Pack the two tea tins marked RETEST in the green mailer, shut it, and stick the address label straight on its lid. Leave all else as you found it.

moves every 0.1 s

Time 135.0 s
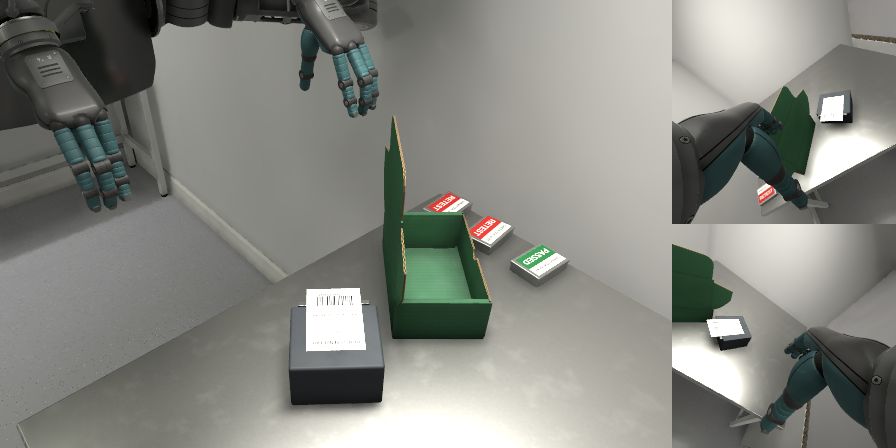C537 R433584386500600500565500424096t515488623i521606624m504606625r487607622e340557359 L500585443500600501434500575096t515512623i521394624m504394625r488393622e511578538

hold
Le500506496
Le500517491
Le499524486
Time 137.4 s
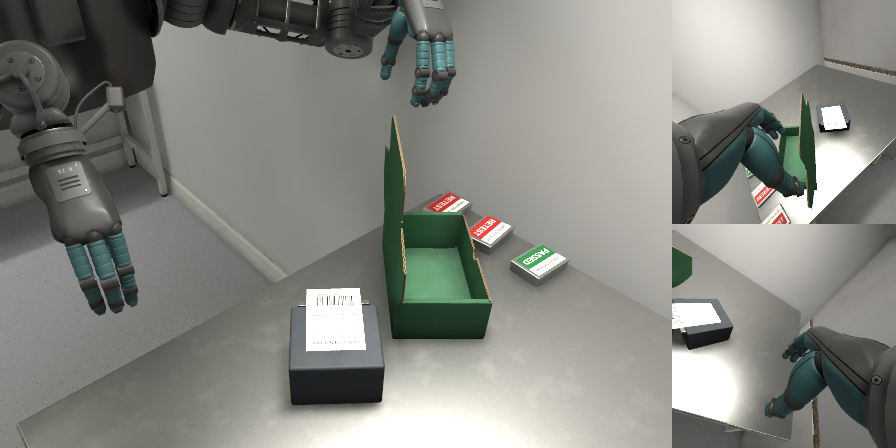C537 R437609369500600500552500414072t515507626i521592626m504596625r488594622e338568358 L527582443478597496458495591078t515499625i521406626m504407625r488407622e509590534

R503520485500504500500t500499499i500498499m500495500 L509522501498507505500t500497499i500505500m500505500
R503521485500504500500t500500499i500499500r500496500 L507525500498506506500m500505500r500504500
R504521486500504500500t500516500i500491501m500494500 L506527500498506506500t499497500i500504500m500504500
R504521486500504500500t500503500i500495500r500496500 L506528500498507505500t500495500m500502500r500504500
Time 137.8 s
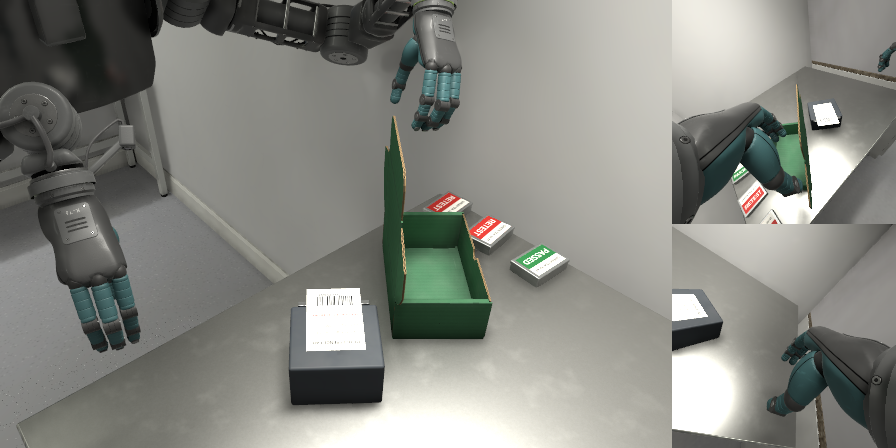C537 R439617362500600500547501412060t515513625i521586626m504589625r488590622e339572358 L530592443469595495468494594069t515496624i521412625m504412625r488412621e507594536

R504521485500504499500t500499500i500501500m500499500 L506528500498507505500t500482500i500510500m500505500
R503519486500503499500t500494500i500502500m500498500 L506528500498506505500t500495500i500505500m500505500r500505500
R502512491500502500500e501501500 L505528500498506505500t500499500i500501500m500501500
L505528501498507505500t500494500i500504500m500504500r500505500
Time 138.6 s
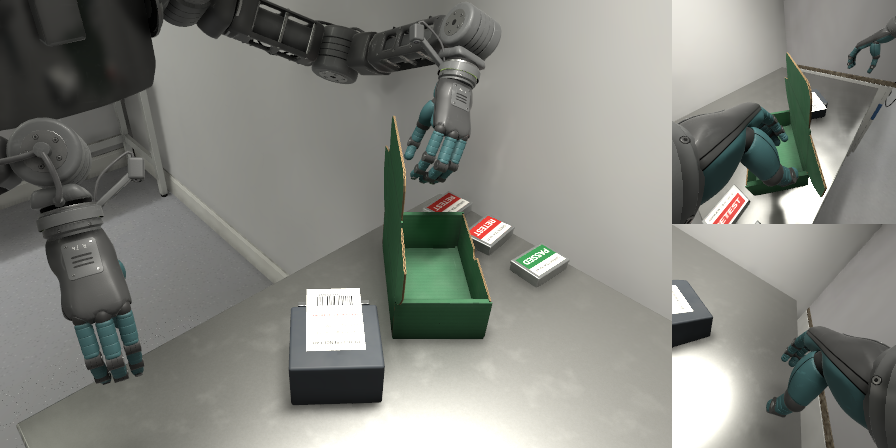C537 R440624358500600500543500410065t515507625i521587626m504587625r488587622e340574358 L534616443454589497488497599045t515482624i521423625m504421625r488422622e504604535

L505528500498506505500t500499500m500504500
L506528500498506505500t501494499i500504499r500505500
L506527500498507506500t501484497i500510499m500506499
L505525500498507505500t500498500i500502500m500501500
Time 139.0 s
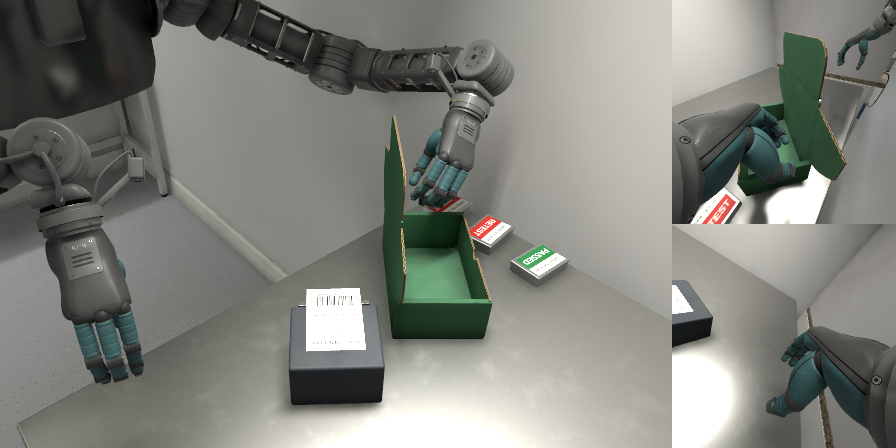C537 R440624358500600500543500410065t515507625i521587626m504587625r488587622e340574358 L536627443447585499498500600027t516470622i521431625m504426625r488427622e503607530

L503516500t500491498i500506499m500505499
L501506500t499509502i500497501m500501501
hold
hold
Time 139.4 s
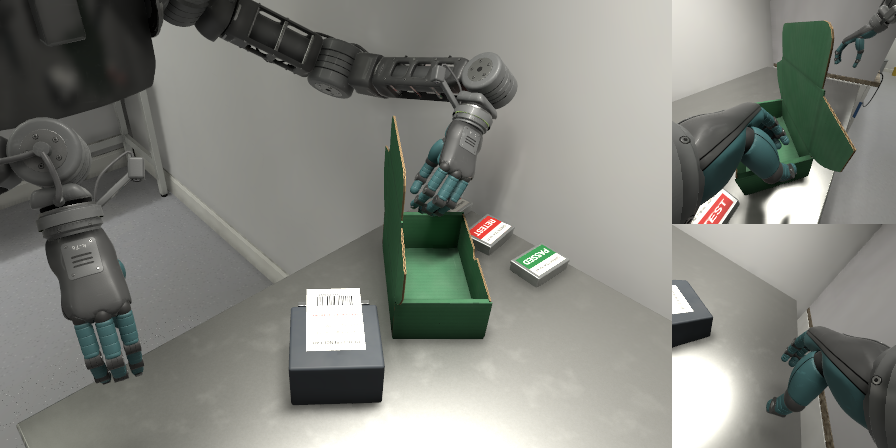C537 R440624358500600500543500410065t515507625i521587626m504587625r488587622e340574358 L536630443446584500500500600034t515477624i521429626m504428626r488427622e502608528

hold
L500500500
L500504500t500499500m500501500r500501500
L500510500
L500517499t501496499i500503499m500502499r500503500
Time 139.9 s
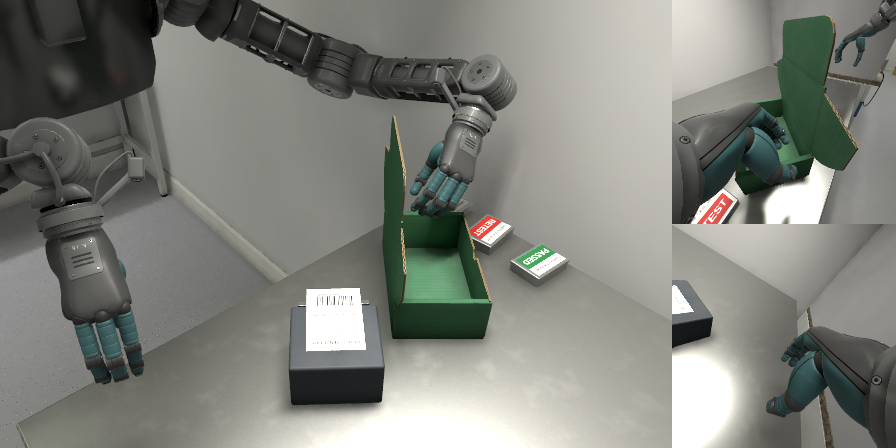C537 R440624358500600500543500410065t515507625i521587626m504587625r488587622e340574358 L536631443446584500500500600035t515478624i521428626m504428626r488428622e502609528

L500525499t501492499i500505499m500503499
L500526499t500499500i500501500m500501500r500504500
L499521499t500496500i500502500m500502500
L500514500t500498500i500503500m500505500r500504500
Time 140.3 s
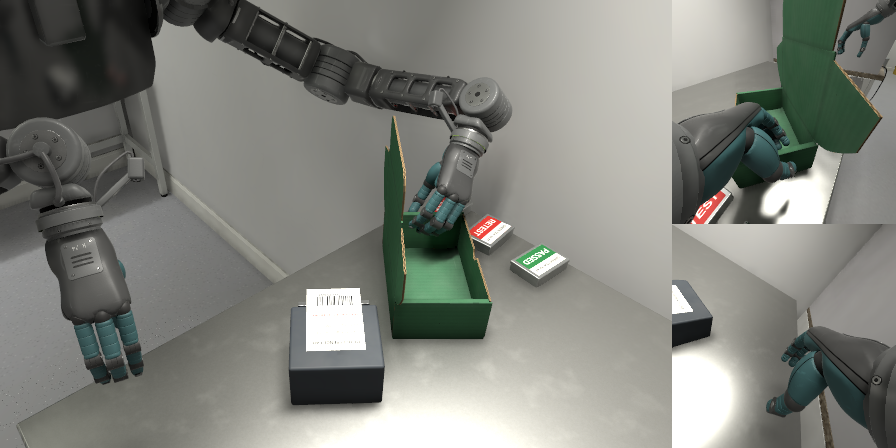C537 R440624358500600500543500410065t515507625i521587626m504587625r488587622e340574358 L536641443446584500500500600028t515474624i521431625m504430625r488432622e500612527

L500510500t500500501i500501500m500502500
L500506500t500497500i500501500m500501500
Lt500499500i500502500m500502500
Lt500496499
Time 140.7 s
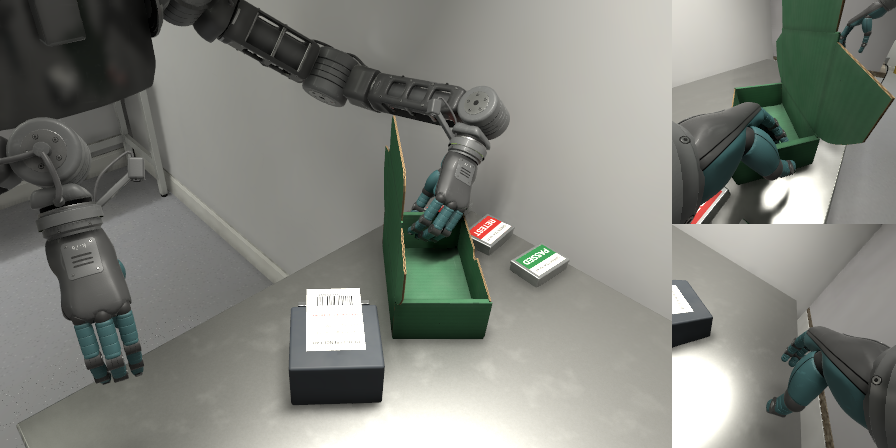C537 R440624358500600500543500410065t515507625i521587626m504587625r488587622e340574358 L536644443446584500500500600021t515471624i521435625m504434625r488435621e500612527

Lt500497500i500503500m500504500r500504500
Lt500497500i500504500m500505500r500505500
L500500500t500497500m500505500r500505500
Lt499497500i500504500m500505500r500505500
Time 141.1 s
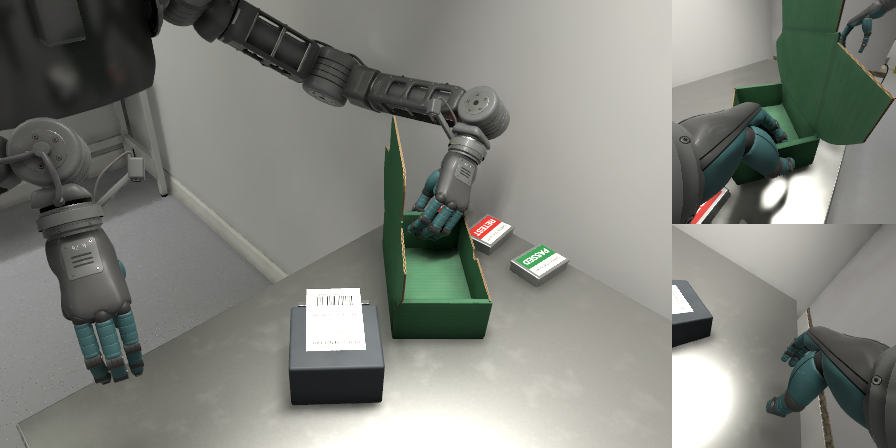C537 R440624358500600500543500410065t515507625i521587626m504587625r488587622e340574358 L536644443446584500500500600012t516467624i521439625m504440625r488440622e500612527

Lt499497500i500504500m500505500r500505500
Lt500497500i500504500m500505500r500505500
L500501500t500501500i500504500m500503500r500501500
Li500504500m500500499
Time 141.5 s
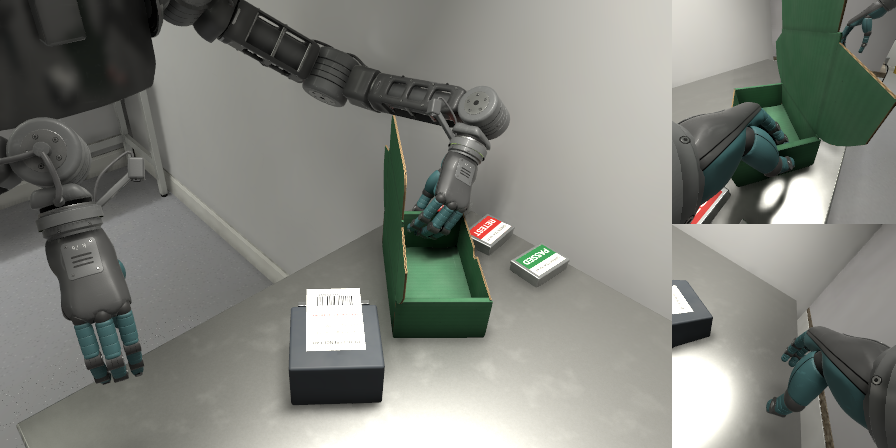C537 R440624358500600500543500410065t515507625i521587626m504587625r488587622e340574358 L536644443446584500500500600008t515467624i521443625m504444626r488443622e500612527

Li500504500
L500500500t500497499i500500499m500502499r500501500
Lt501491498i500503499m500504500r500501499
Lt501486496i500506498m500505499r500502499
Lt501485495i500507497
Li499507497m500505498
Lt501486496
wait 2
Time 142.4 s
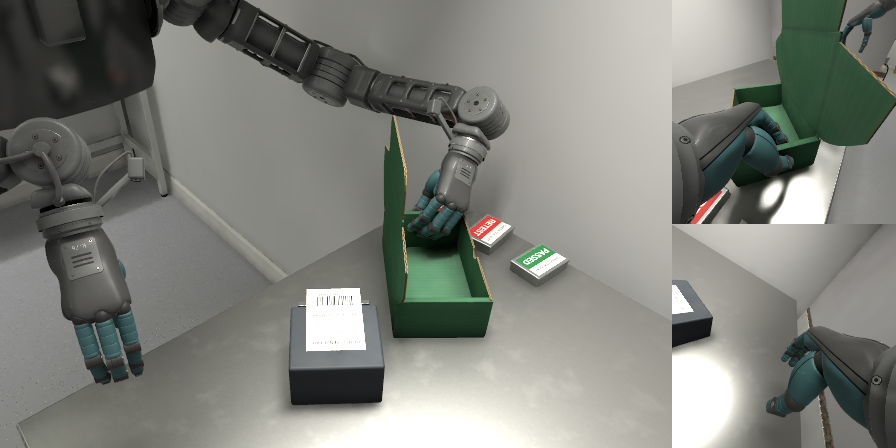C537 R440624358500600500543500410065t515507625i521587626m504587625r488587622e340574358 L536644443446584500500500600005t515465624i521445625m504445626r488444621e500612527

L500498500
L499496500
L496496501500496500500
L491497501500491501500m500506497
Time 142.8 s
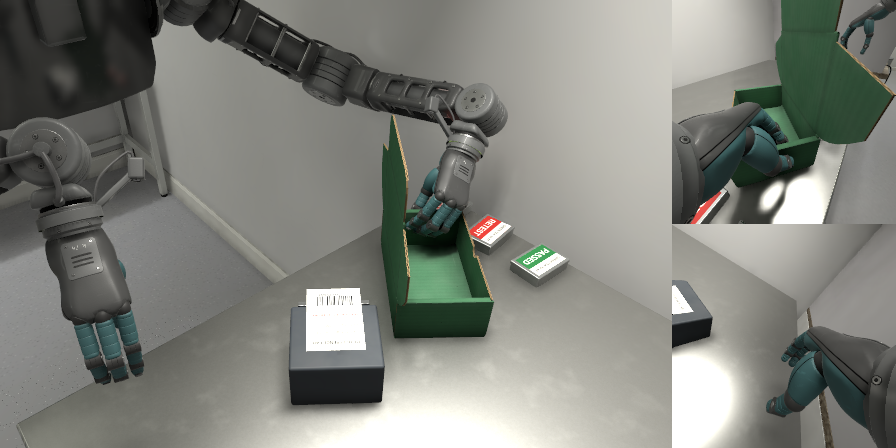C537 R440624358500600500543500410065t515507625i521587626m504587625r488587622e340574358 L535643443446584498496500600005t515464624i520444625m504445626r488444621e499613529

L485499502500486501500
L481500501500483500500e488505536
L479500500500482500500e487502538
L480500499500481501500
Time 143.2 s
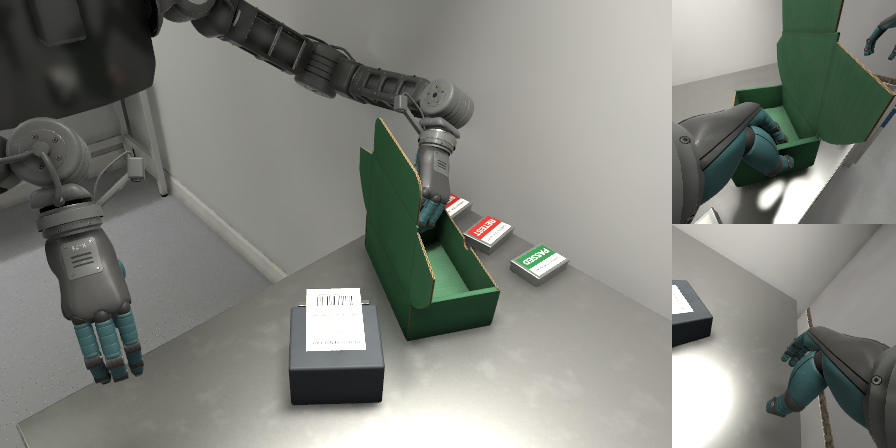C537 R440624358500600501543500410065t515507625i521587626m504587625r488587622e340574358 L527643442448584485472500596005t515464624i520444625m504445625r488444621e495615542

L481500497500481501500
L481500496500481500500
L481500495500481500500
L481500495499481501500
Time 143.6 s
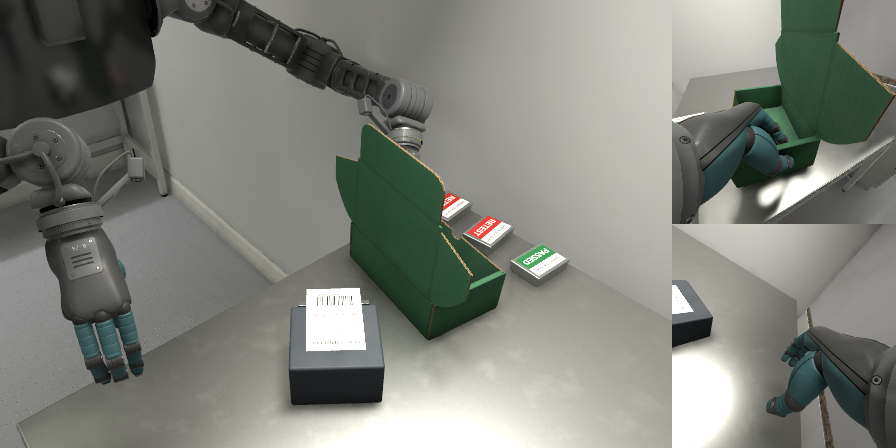C537 R440624358500600501543500410065t515507625i521587626m504587625r488587622e340574358 L520643440454584472447500585005t515465624i520444625m504445625r488444621e490614554

L482500494499482501500
L483499493500482500500
L484499491500481500500
L485500490500481501500
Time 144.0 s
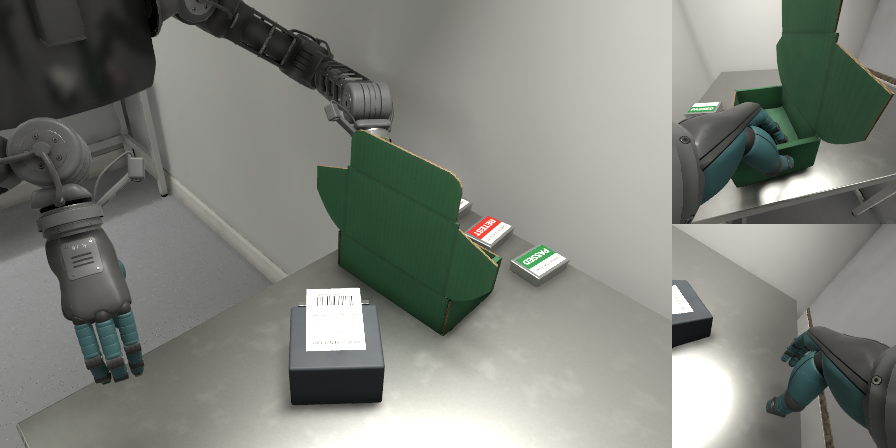C537 R440624358500600500543500410065t515507625i521587626m504587625r488587622e340574358 L513643436464584460426501568005t515464624i520444625m504445625r488444621e485616558

L486501490500481501500
L487500490500481500500
L488500489500481500500
L489500488500481500500
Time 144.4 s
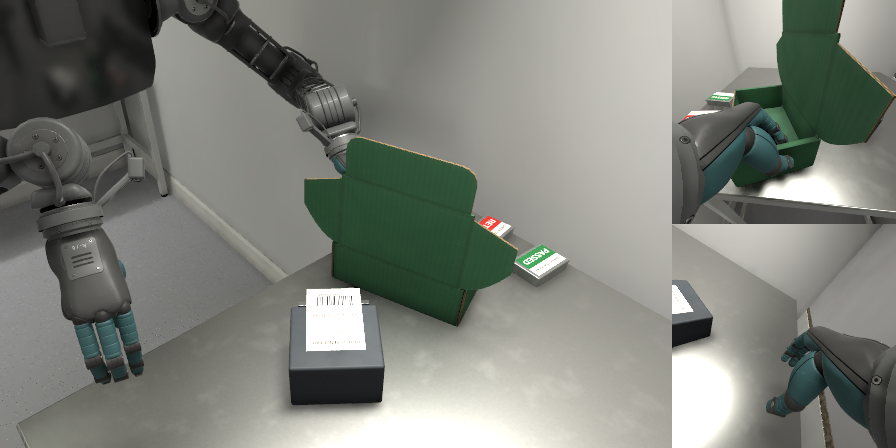C537 R440624358500600500543500410065t515507625i521587626m504587625r488587622e340574358 L508643432474584452413500548005t515465624i520444625m504445625r488444621e479625554

L491499488500481500500
L492499487500481500500m501507497
L493500487500481500500
L493500487500481500500e487517470
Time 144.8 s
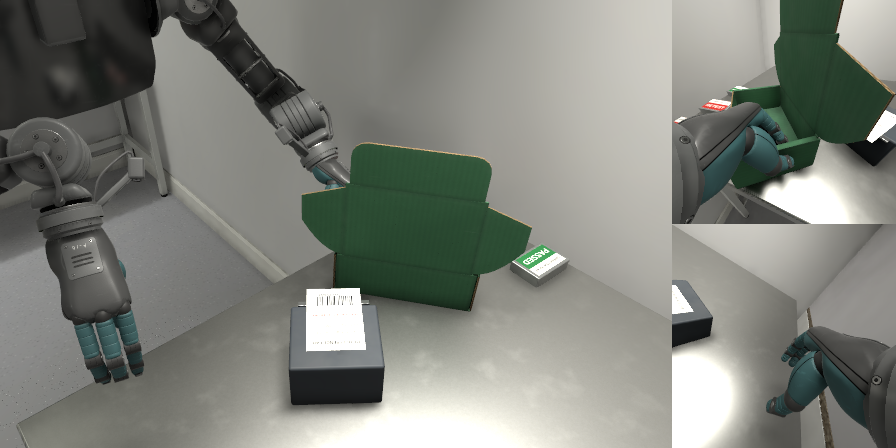C537 R440624358500600500543500410065t515507625i521587626m504587625r488587622e340574358 L505643427488584447403500523005t515465624i520444625m504445625r488445621e472635543

L494500487500481500500e488515469
L496500487500481500500
L497500487500482500500
L498500487500482501500
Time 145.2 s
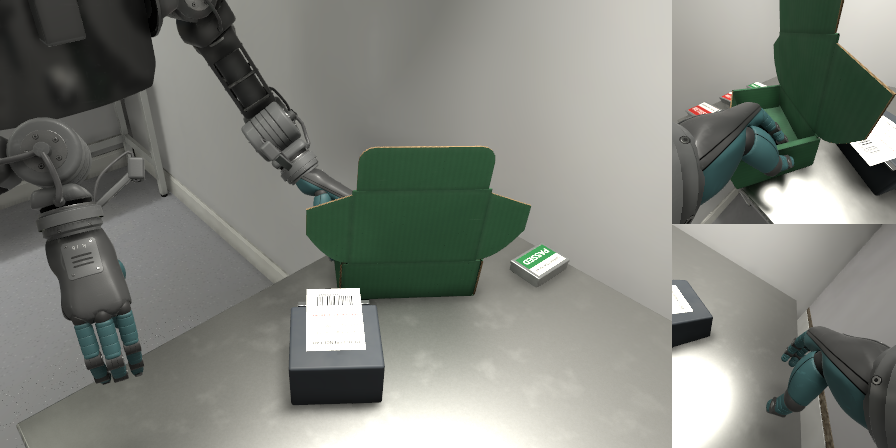C537 R440624358500600500543500410065t515507625i521587626m504587625r488587622e340574358 L504643421505584446400500492005t515465624i520444625m504445625r488445621e467641529

L499500487500481501500
L500500488500481500500
L501500488500481500500
L502500488500482500500e494500467
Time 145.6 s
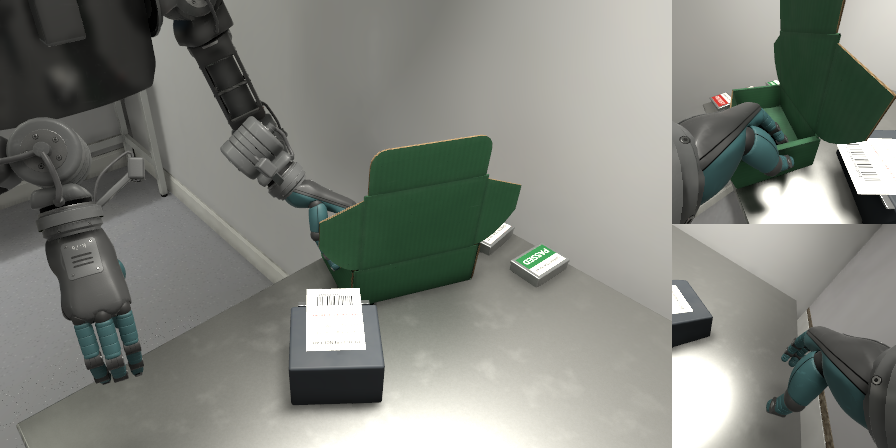C537 R440624358500600500543500410065t515507625i521587626m504587625r488587622e340574358 L504643416517584448405500468005t515465624i520444625m504445625r488445621e462643514

L503500489500482500500e495498467
L504500490500482500500e494497468
L504501491500484500500e494496473
L503502493500488500500
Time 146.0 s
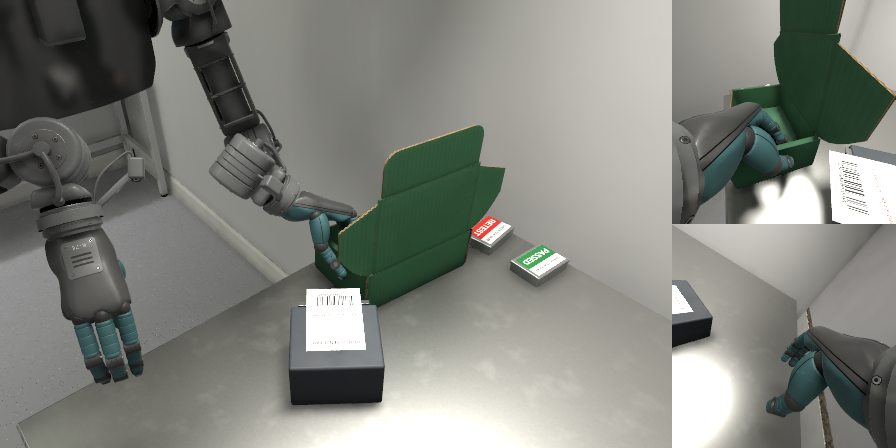C537 R440624358500600500543500410065t515507625i521587626m504587625r488587622e340574358 L506643412531584455417500444005t515465624i520444625m504445625r488445621e459642502

hold
L501501500500498500500
hold
L500500500t500487495m500507496
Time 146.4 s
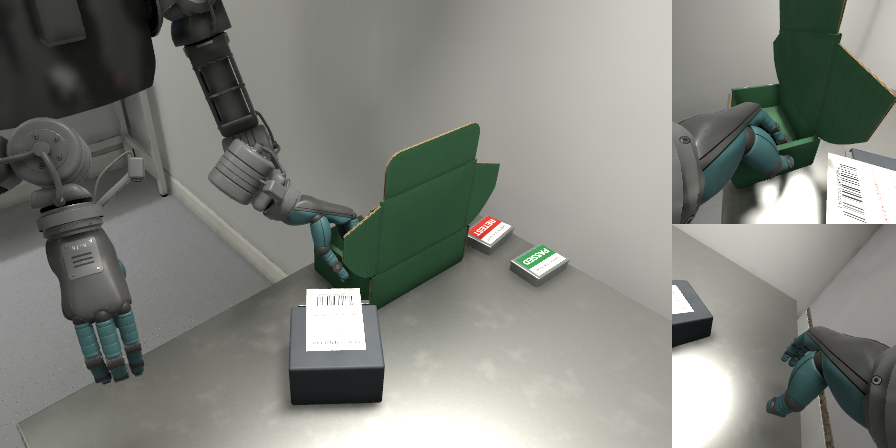C537 R440624358500600500543500410065t515507625i521587626m504587625r488587622e340574358 L507643411533584456419500441005t515465624i520444625m504445625r488445621e459642499

hold
L500502500
L500504500t500490497i500505499m501505498
Lt500496499i500501499m500502499
Lt500501500i500499500m500499500r500499500
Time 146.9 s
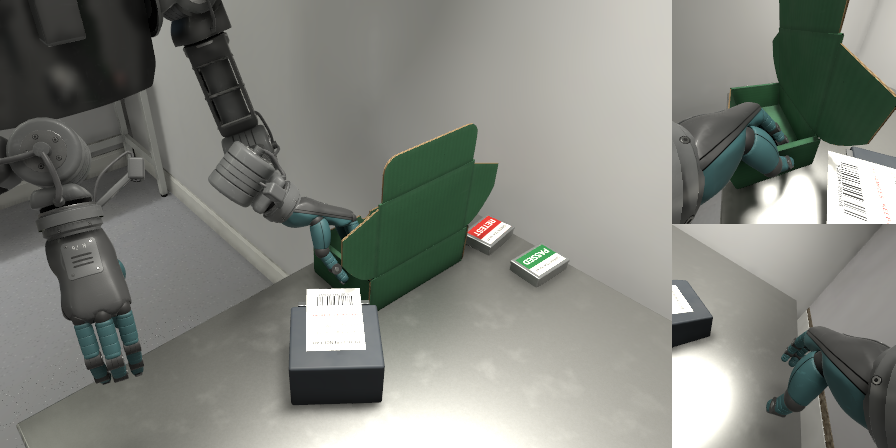C537 R440624358500600500543500410065t515507625i521587626m504587625r488587622e340574358 L507644411533584456419500441006t515466624i521445625m504445625r488445621e458642499

Lt500503500i500496500m500497500r500496500
Lt500504500i500495500m500495500r500494500
Lt500504500i500494500m500493500r500493500
Lt500501500
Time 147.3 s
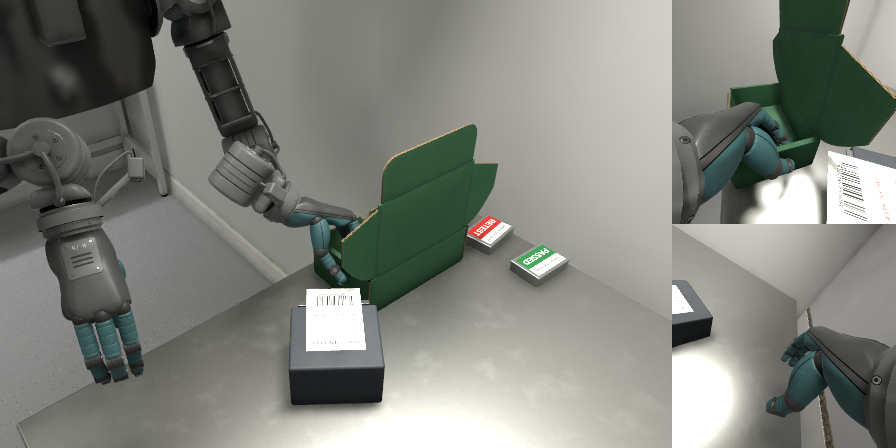C537 R440624358500600500543500410065t515507625i521587626m504587625r488587622e340574358 L507644411533584456419500441015t515470624i520439625m504440625r488439621e458642499

hold
L500499500t500502500i500497500m500497500r500497501
L500493500
L500486500t500506500i500494500m500494500r500494500
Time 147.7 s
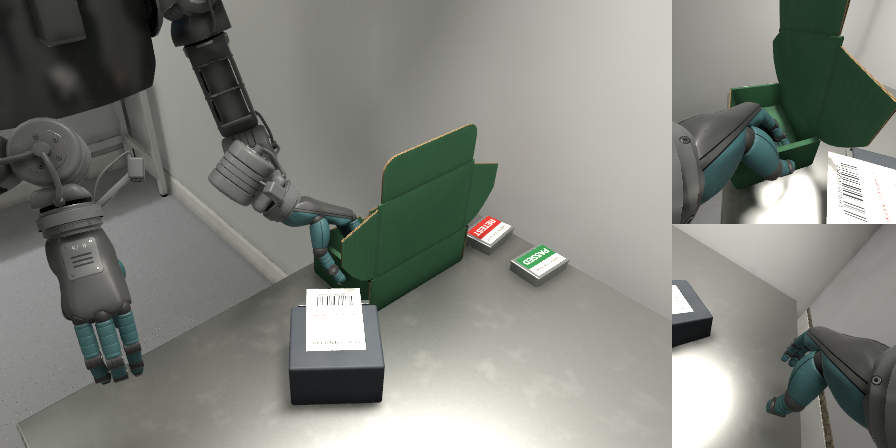C537 R440624358500600500543500410065t515507625i521587626m504587625r488587622e340574358 L507643411533584456419500441021t515471624i521435625m504435625r488435622e459642499

L500478500501501500500
L499474502501502500500t500505500i500495500m500495500r500494500
L495477505503505498500t500504500i500496500m500496500
L492485509505509496500t500505500i500495500m500495500r500495500
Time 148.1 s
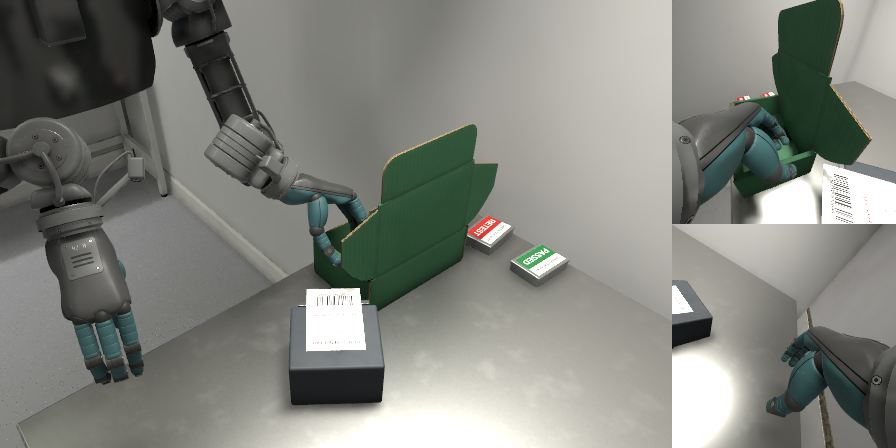C537 R440624358500600500543500410065t515507625i521587626m504587625r488587622e340574358 L506634412532584456417502444033t514477624i521429625m504429625r488428622e461640497

L490492511507513495500e512500517
L489495513508514495500t501505500i500496500m500496500r500496500
L489495513508514495500e504503520
L489495513508515495500t500504500i500496500m500496500r500496500e495506518
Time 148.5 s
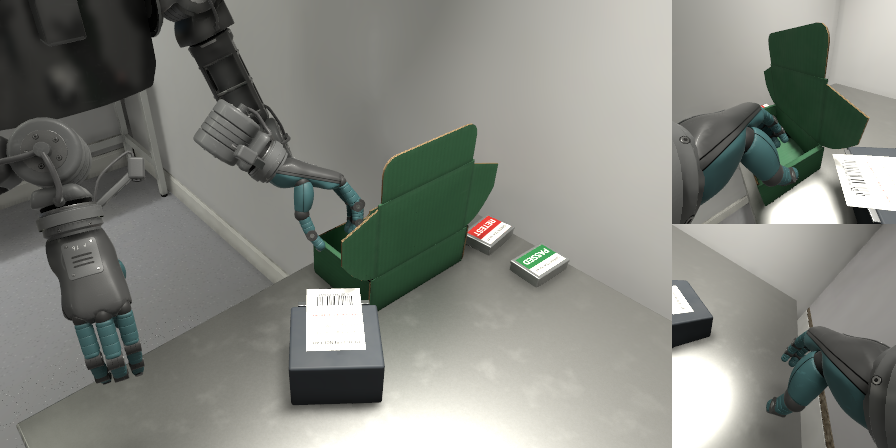C537 R440624358500600500543500410065t515507625i521587626m504587625r488587622e340574358 L501631417530587460409514462044t515483624i521424625m504424625r488424622e464641504

L488496513508515495500t500503500e491507518
L489496514508514495500t500504500i500496500m500496500r500496500e492506518
L490495513508514495500r500497500e498503519
L490495512508514495500
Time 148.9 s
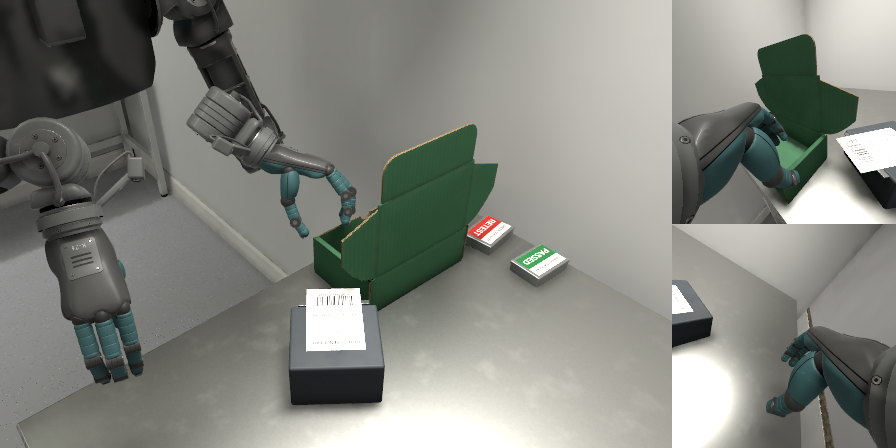C537 R440624358500600500543500410065t515507625i521587626m504587625r488587622e340574358 L496629423528589464404524484052t515487624i521420625m504419625r488419622e462643512

L493497508505509497500
hold
hold
hold
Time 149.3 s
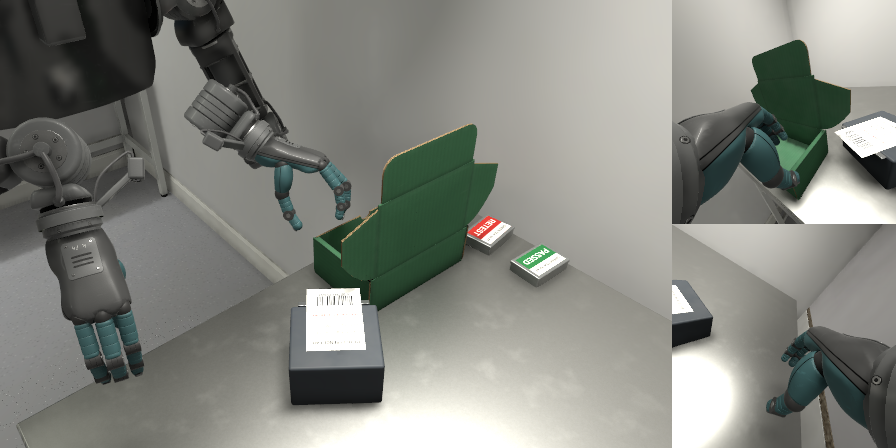C537 R440624358500600500543500410065t515507625i521587626m504587625r488587622e340574358 L495628425527590466404527493053t515487624i521419625m504419625r488418622e463643515

hold
Re499514501
Re501530504
Re502537506
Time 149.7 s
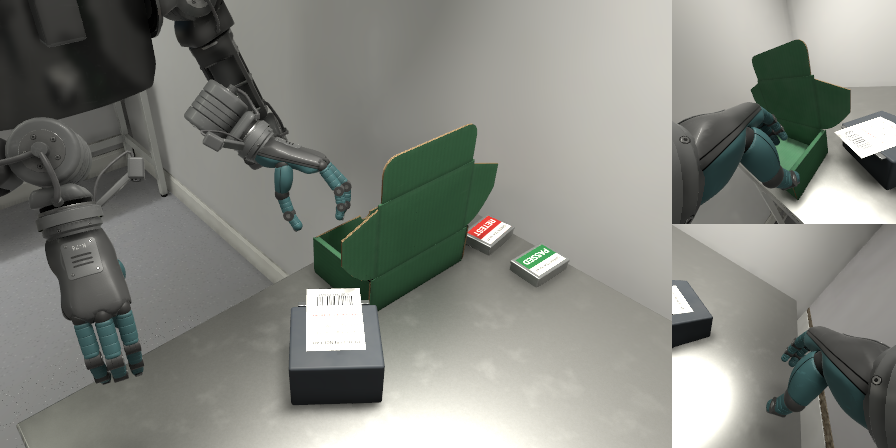C537 R440624358500600500543500410065t515507625i521587626m504587625r488587622e340580359 L495628425527590466404526493053t515487624i521419625m504419625r488418622e463643515

Re502534507
Re504535509
Re505535511
Re506535513
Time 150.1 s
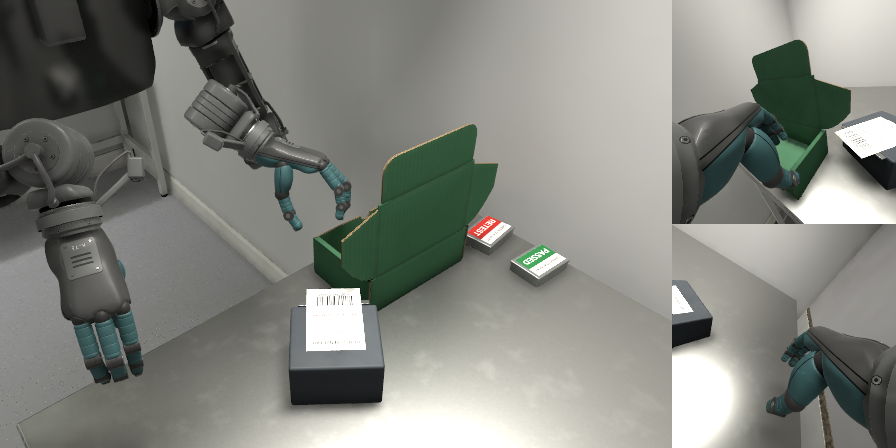C537 R440624358500600501543500410065t515507625i521587626m504587625r488587622e341595363 L495628425527590466404526493053t515487624i521419625m504419625r488418622e463643515

Re507535515
Re509535517
Re511534519
Re512533521
